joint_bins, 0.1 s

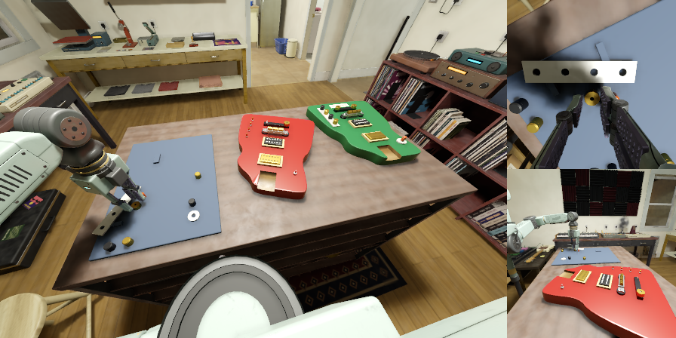R joints -97 103 77 115 73 96 -84, 566 261 45, 0 0 -100, 90 -44 0, 26. Torso joints 617. Base. Head -14 48. Camera 233 -19 465, 65 -16 -74, -24 -97 0

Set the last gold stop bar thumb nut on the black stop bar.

128 127 129 129 129 127 128 55 128 128 128 128 128 128
